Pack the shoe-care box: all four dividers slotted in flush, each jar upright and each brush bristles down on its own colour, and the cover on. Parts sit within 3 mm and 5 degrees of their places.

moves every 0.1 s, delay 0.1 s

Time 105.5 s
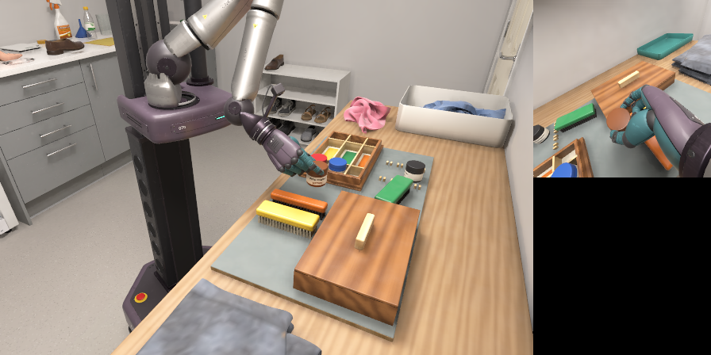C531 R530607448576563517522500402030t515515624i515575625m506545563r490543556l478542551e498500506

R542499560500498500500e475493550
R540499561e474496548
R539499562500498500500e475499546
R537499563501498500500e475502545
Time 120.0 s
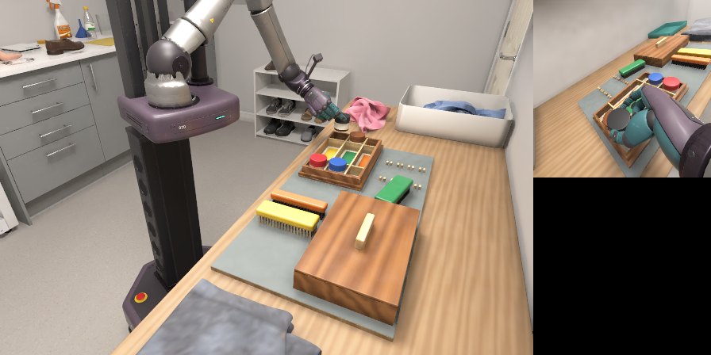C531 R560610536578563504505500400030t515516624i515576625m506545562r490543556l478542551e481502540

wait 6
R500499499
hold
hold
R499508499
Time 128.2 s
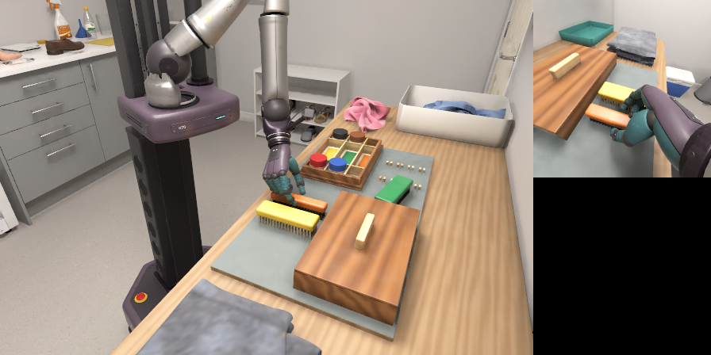C531 R516627440546586476454500411026t515518624i515575625m506543574r490540566l479539559e499501505

Rt500505500i500496500
Rt500504500i500496500
Rt500504500i500496500
Rt500504500i500496500
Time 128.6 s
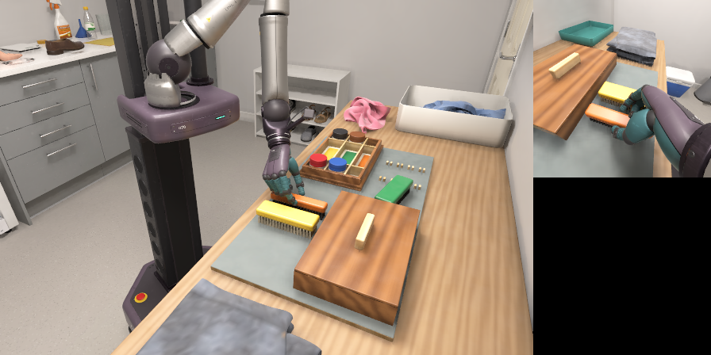C531 R516627440546586476454500411017t515524624i515570625m506543574r490540566l479539559e499501505

Rt500504500i500496500
Rt500501500i500498500
Rt500506498i501493498m500500499r500500499l500500499
Rt501512497i502488497m500500497r500500497l500500497
Rt501514496i502487496
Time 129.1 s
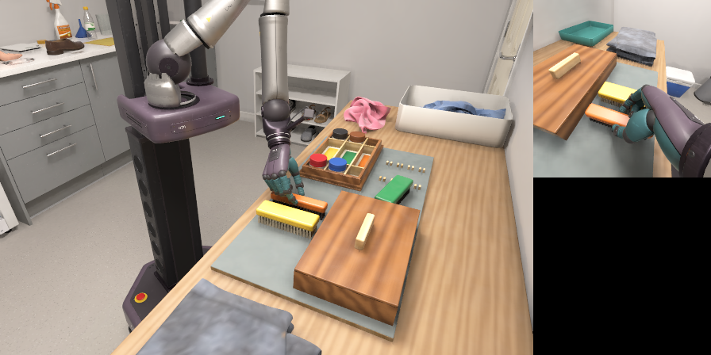C531 R516627440546586476454500411014t515526624i516568625m506543573r490540565l479539559e499501505

Ri501487497m500500497r500500497l501500497
Rm500500497r500500497l501501498
Rm500500497l501501498
Rm500500497r500500497l500500498
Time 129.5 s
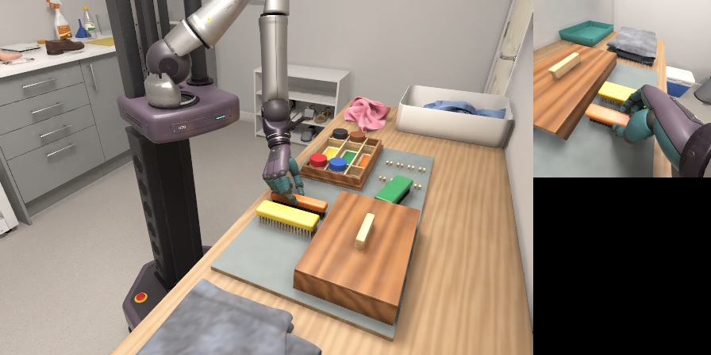C531 R516627440546586476454500411013t515528624i515567625m507543569r490540561l479540555e499501505

hold
Rm500500497r500501497l500500498
R499499500
R499493500m500500497l500501498
R499487500
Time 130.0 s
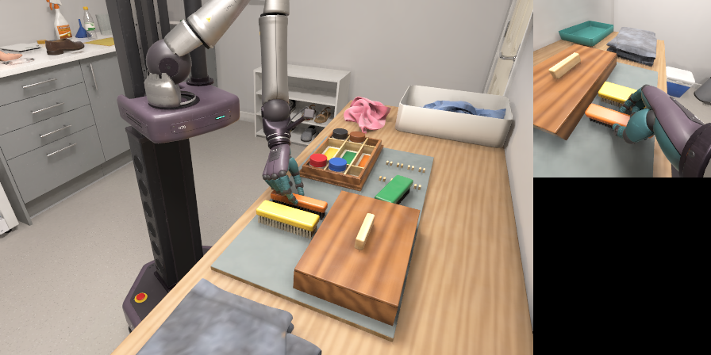C531 R516626440546586476454500411013t515528624i515567625m507544565r490541558l479540552e499500505

R498481500i502486496m500501498r499501499l500501499
R498479500
R498484500
R499490500r500501499l500501499
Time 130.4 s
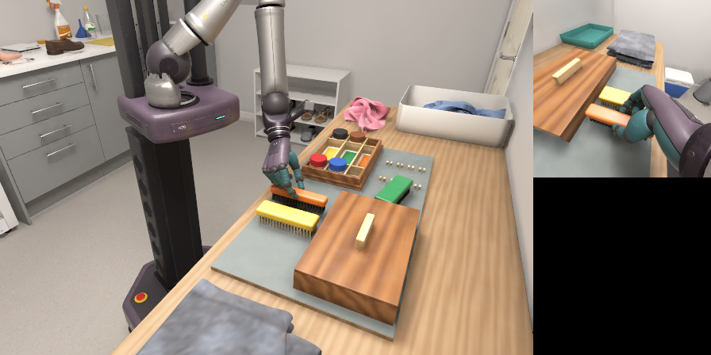C531 R516621440546586476454500411013t515527624i515567625m507544563r490541557l478541551e494495504

hold
hold
hold
hold
R501486502500498500500
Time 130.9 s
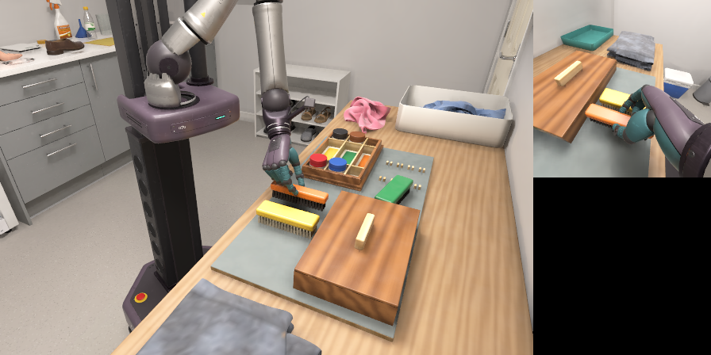C531 R516620440546586476454500411013t515527624i515567625m507544563r490542556l478542550e493494504

R504474505500496500500
R510469512500491500500e469474503
R516474519500485500500
R523483525500480499500
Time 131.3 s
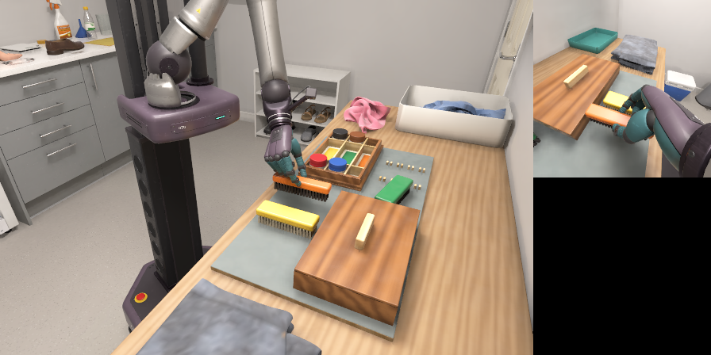C531 R519612443547586480462500408013t515527624i515567625m507544563r490542556l478542550e485487504

R527491529500477499500
R529496531500476499500
R529498532500475500500
R530499531500475500500
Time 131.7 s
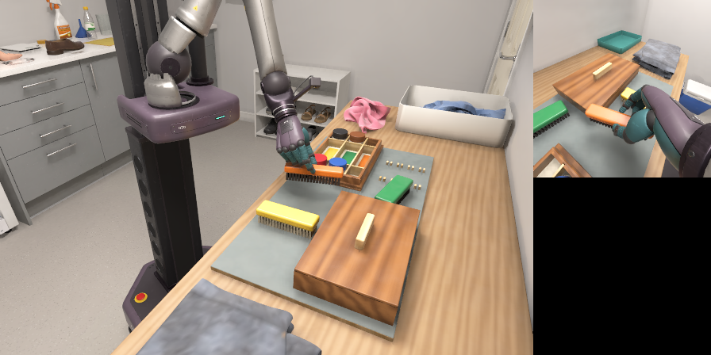C531 R528610453551586493486500401013t515527624i515567625m507544563r490542556l478542550e482485506

R530499531501474500500
R530500531501474499500
R530499531501474499500
R530499532500475499500
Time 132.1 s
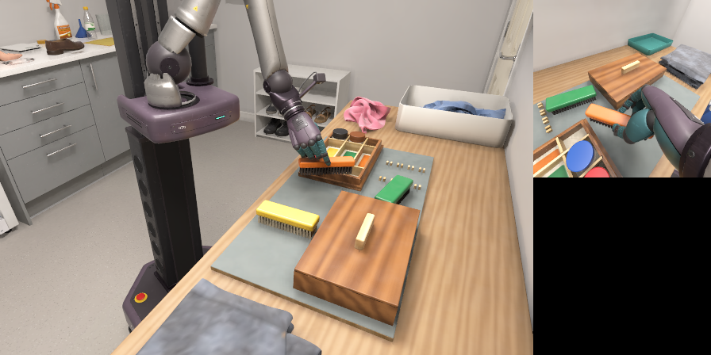C531 R538610463551586507514500401013t515527624i515567625m507544563r490542556l478542550e482484503

R530499532500475499500
R530499532500475499500
R531499531500474500500
R531499531500474500500
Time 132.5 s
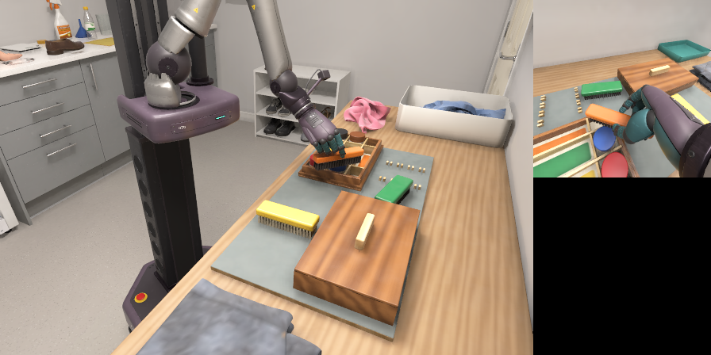C531 R548610474547586521541500409013t515527624i515567625m507545563r490542556l478542550e484485499

R531498531500474500500
R531498532501475499500
R531498532501475499500
R531498532501475499500
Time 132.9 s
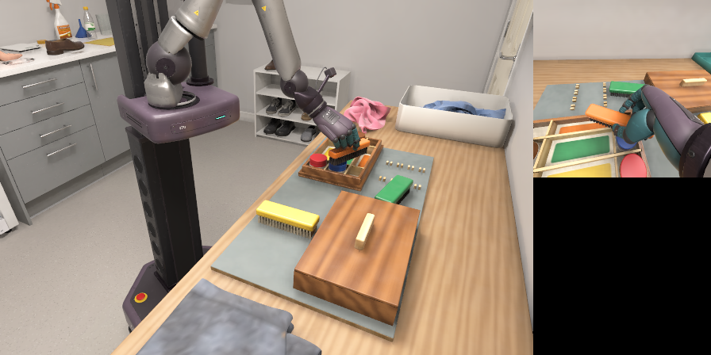C531 R558610484539586533564500424013t515527624i515567625m507545563r490542556l478542550e486486492

R532498531500475499500
R531499530500475500500
R529500529500476500500
R523504523500481499500t500513497m500501500r500501500
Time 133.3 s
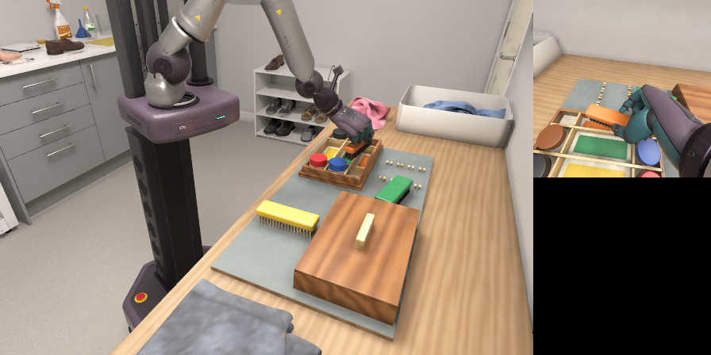C531 R568610494529586543583500444013t515527624i515567625m507545563r490542556l478542550e489489483

R516508517501487499500
R509508510501492499500
R504505505
hold
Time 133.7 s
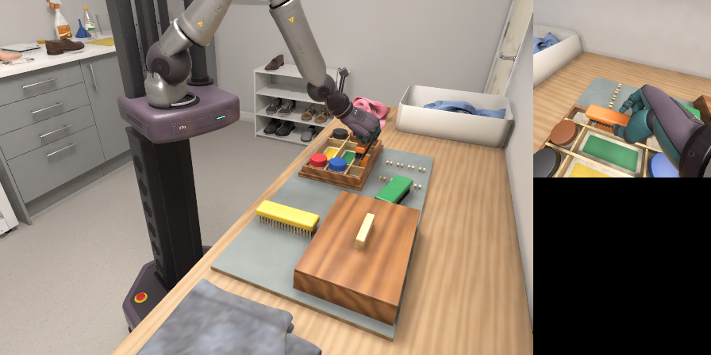C531 R573613499524585546589500454014t514527624i515567625m507545563r490543556l478542550e492493478

hold
R498499500500500500500
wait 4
R499506500500501500500e506504509
R499513500500502500500e510509511
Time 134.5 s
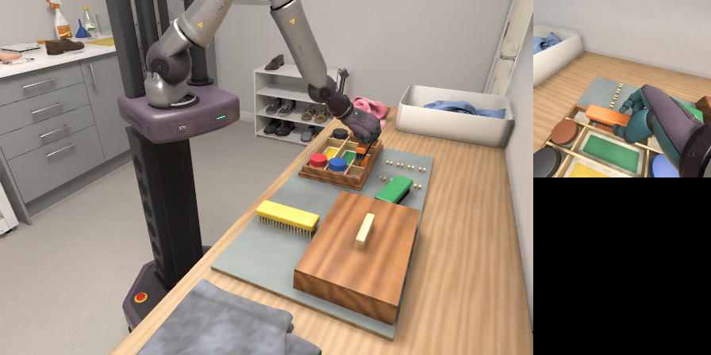C531 R572613499524585547589500454014t514527624i515567625m507545563r490543556l478542550e493493478

R499518500e513512510
R498519500e513513506
R499519499499501499500e513514503
R498520500e514516502
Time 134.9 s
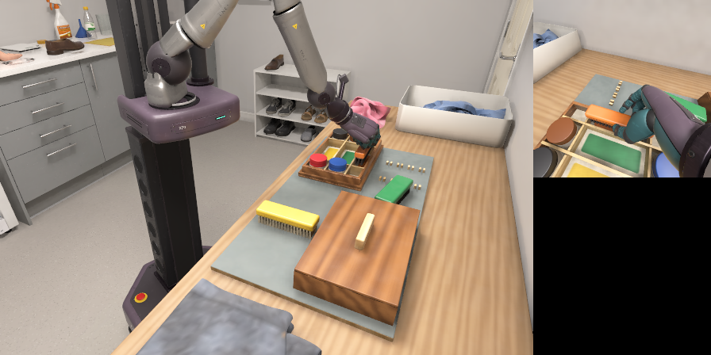C531 R573618499524585546588500453014t514527624i515567625m507545563r490543556l478542550e497497480

R499517501e512514501
R499514500500500500500e509511501
R499508500e506507500
hold
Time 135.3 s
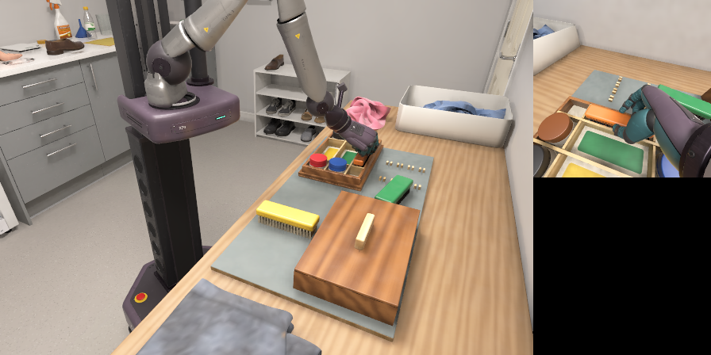C531 R573624499525585546588500453014t514527624i515567625m507545563r490543556l478542550e500501480

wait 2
Rt501510498i502490498
Rt500503499i500497499
Rt500499500i500501500
Rt500497500i500503500
Ri500502500
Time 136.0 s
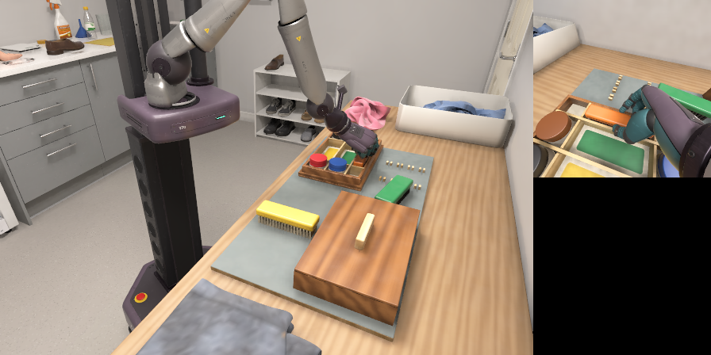C531 R573625499525585546588500453017t515525624i515569625m507545563r490543556l478542550e500501480

hold
Rt500499500m500499502r500499502l500499501
Rt500499500m500498506r500497503l500499503
Rm500498507r500498506l501498506
Ri500501500m500499507r500499504l500500504
Rm500500502r500500503l500500502
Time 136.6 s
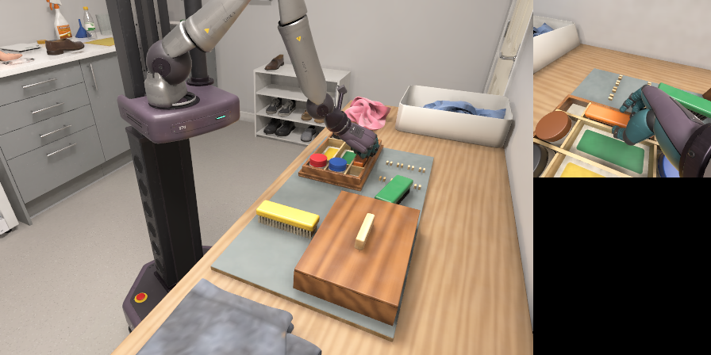C531 R573625499525585546588500453018t514524624i515570625m507543569r490540561l478540555e500501480

Rm500500502r500500502l500500502
Rm500500502r500500502
R499497499r500500502
R499487496m500500502r500500502l500500502
R500477490500501500500t500496500i500503500r500500502
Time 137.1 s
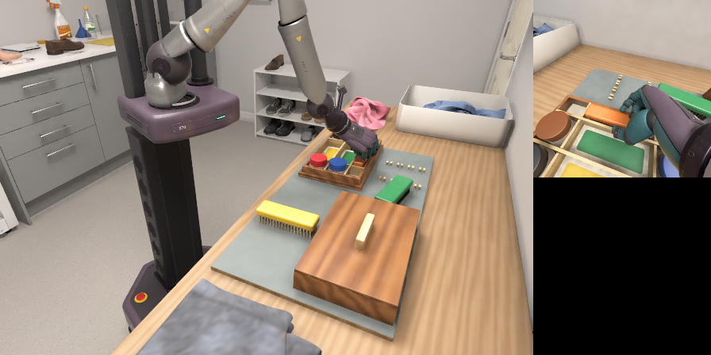C531 R573625499525585546588500453019t514523624i515571625m507543573r490540564l478540557e500501480

R503475475500503500500m499501501r500500502
R506480460500505500500t500493500i500506500l501499501
R510488443500507500500
R511494433500508500500t501494500i500505500
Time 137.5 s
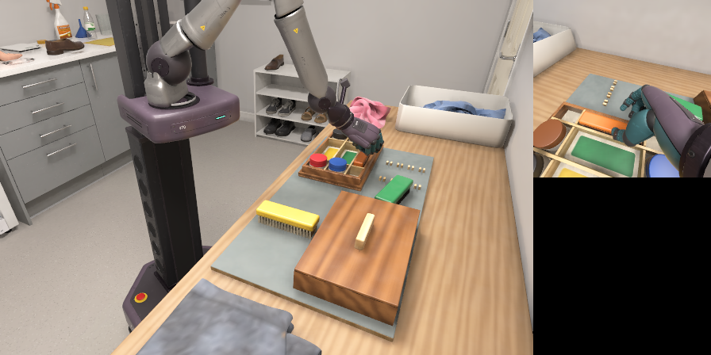C531 R574618488527585545586500449028t514517624i515577625m506544574r490540566l479539559e495497473

R512497427500509500500t501495500i500504500
R512499426500509500500t500495500i500505500
R511499427500509500500t500494500i500506500
R511500432500508500500
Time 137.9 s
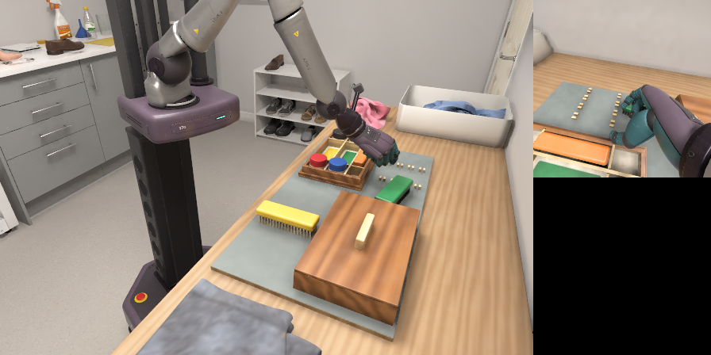C531 R578617468530585542581500442036t515512624i515582625m506544574r490540566l479539559e492500459

R508504447500506500500
R505509463500505500500
R502509480
hold
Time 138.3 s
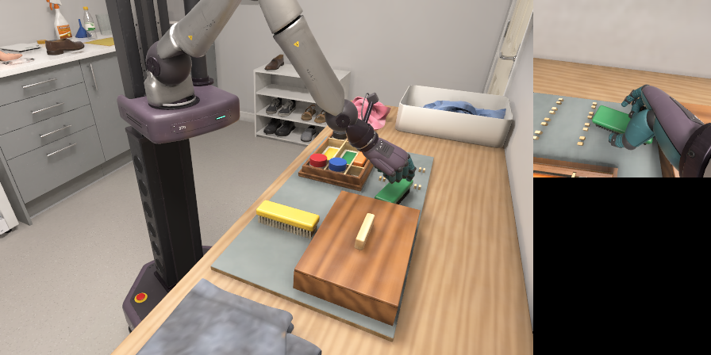C531 R581619451532586540577501437041t515509624i515585625m506544574r490540566l479539559e491504450

hold
hold
hold
hold
hold
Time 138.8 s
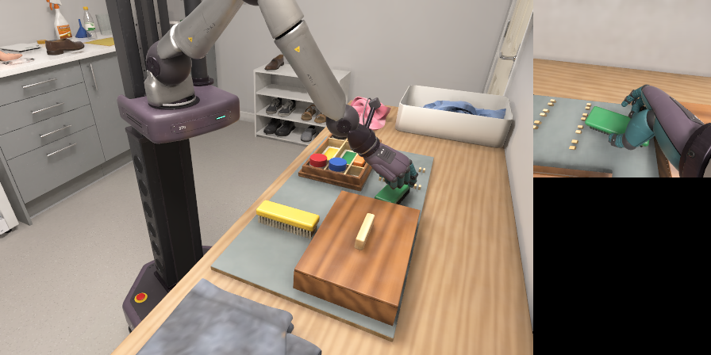C531 R581620450533586540577500436041t515508624i515585625m506544574r490540566l479539559e491505450

R499508500
R499515501
R499519501
R500517501
hold
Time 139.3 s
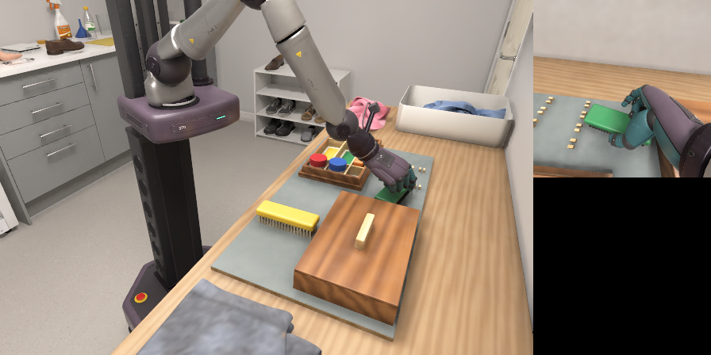C531 R581625450533586540577501436041t515508624i515585625m506544574r490540566l479539559e494509449

R499505500
Re504501505
Rt500507500i500494500
hold
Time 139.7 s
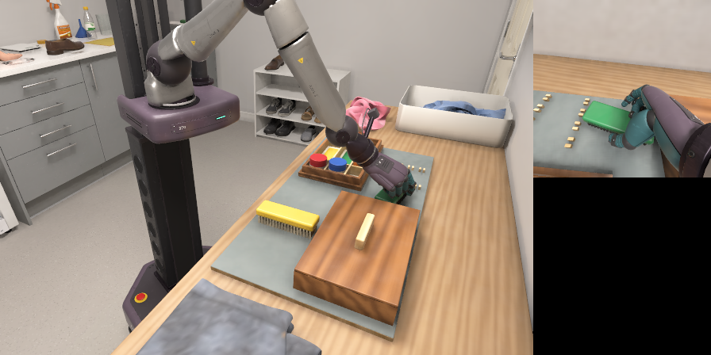C531 R582627450533586540577500436041t515509624i515585625m506544574r490540566l479539559e495509450

hold
Rt500504500i500495500
Ri500495500
Rt500498500i500495500
Rt501503500r500500499
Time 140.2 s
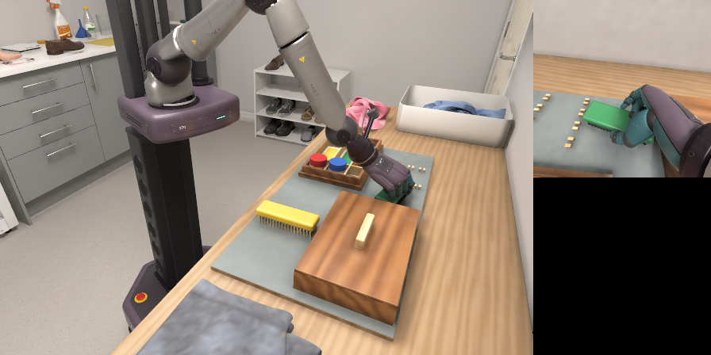C531 R582627450533586540577500436030t515515624i515578625m506544574r490540566l479539559e495509451

Rt501510499i501491499m501500497r500500497l500500498
Rt501516498i501488498l501500497
Rm500500497r500500497
Rt501516498i502485498m500500497r500500497l501501497
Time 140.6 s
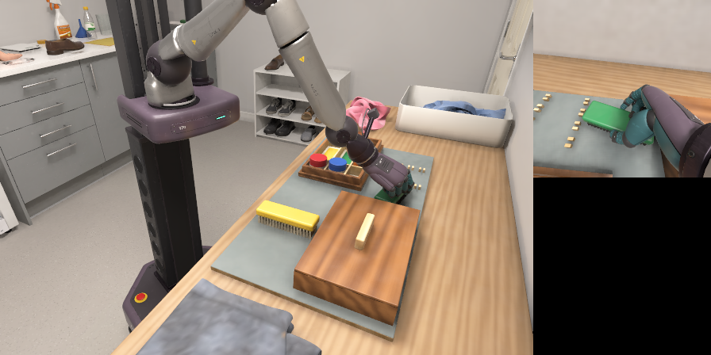C531 R582627450533586540577500436029t515516624i515576625m507544571r490540564l479539557e495509451

Rm500500497r500500497
Rm500500497r500500497l500500498
Ri501485497m500500497r500500497l500500498
hold
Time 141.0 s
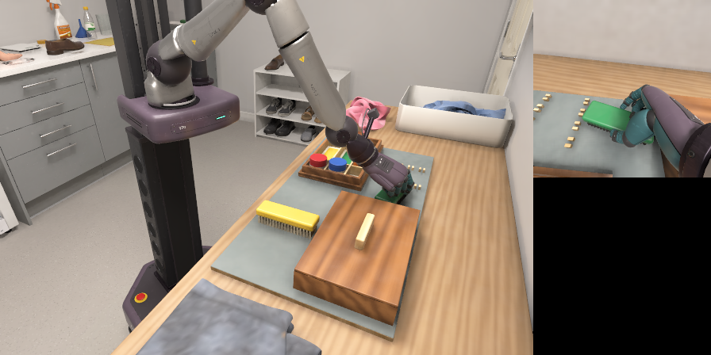C531 R582627450533586540577500436028t515517624i515576626m506544567r490540559l479540554e495509451

R499498500m500500497r500501497l500501498
R499493500
R499486500
R499480500m500501498r499501499l500501499
R498478501
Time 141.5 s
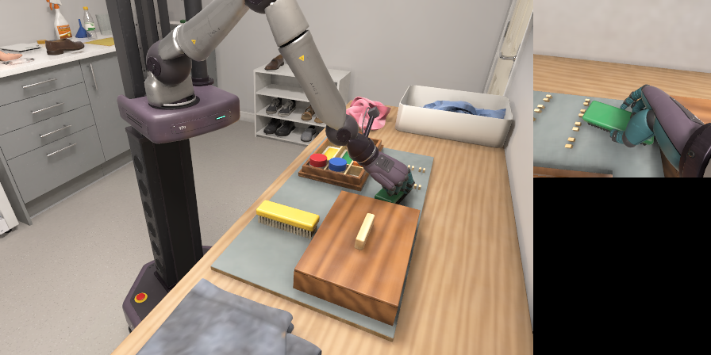C531 R582625450533586540577500436029t515516624i515576625m506544564r490541557l479541552e494507451

R498483500
Rt500515497r500502499
R499495500
hold
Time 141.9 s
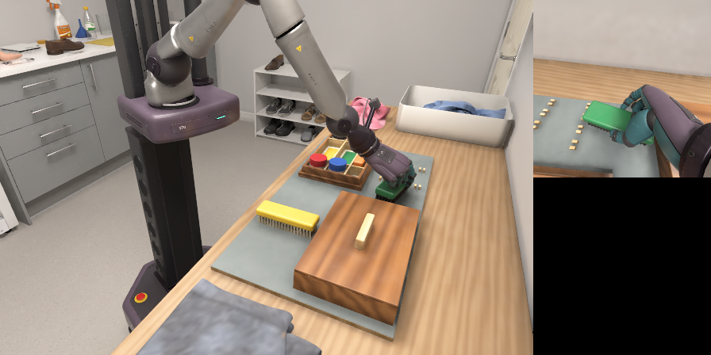C531 R582620450533586540577500436029t515516624i515576625m506545563r490542556l478541551e492505451

hold
hold
R498486503
R496473508500499500500
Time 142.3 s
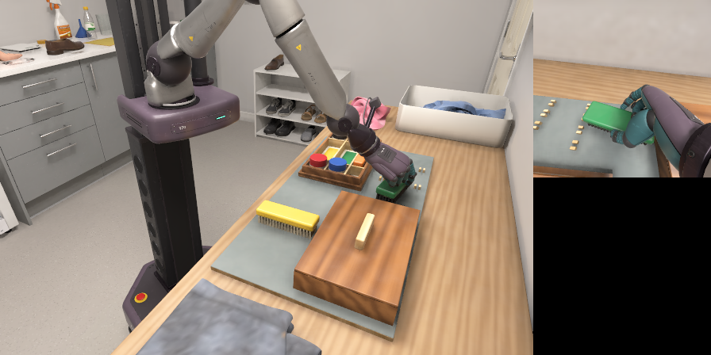C531 R582619450533586540577500436029t514516624i515576625m506545563r490543556l478541551e491504451

R491468520500498500500
R486471533499496500500
R480482549500494500500
R477490560500493500500
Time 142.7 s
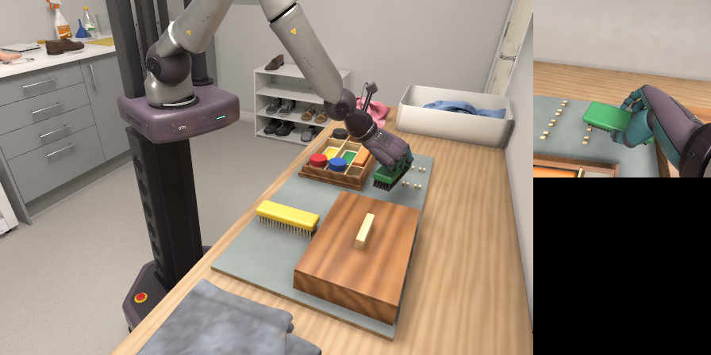C531 R578611459532586541579500438029t514516624i515576625m506545563r490543556l478541551e487496457

R474496566500492500500
R473498568500492500500
R472499569500492500500
R472499568500492500500
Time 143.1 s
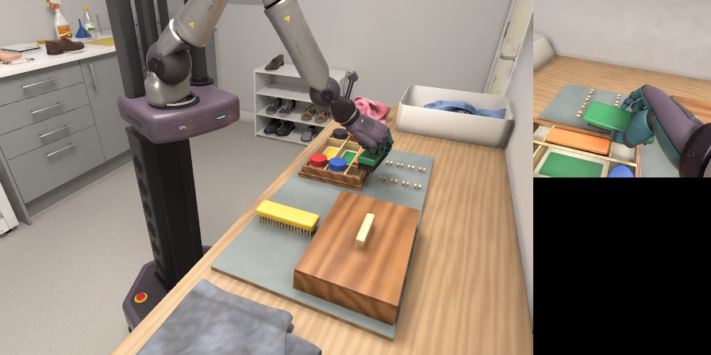C531 R571610480528586543584500445029t514516624i515576625m506545563r490543556l478541551e488491470

R473499566500492500500
R475500561500492500500
R480504547
R486509532500496500500
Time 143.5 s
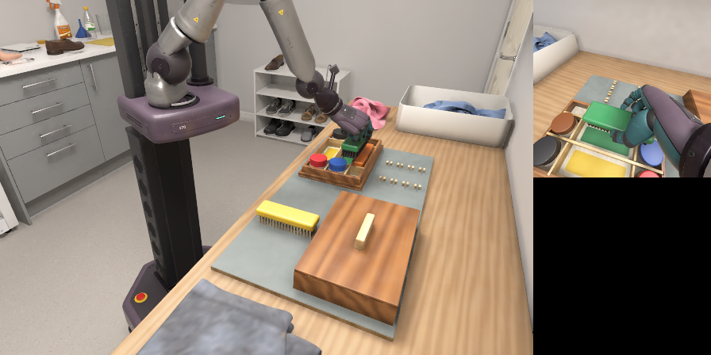C531 R563610500525586545588500452029t514516624i515576625m506545563r490543556l478541551e488488482

R492509518
hold
Rt502516498
hold
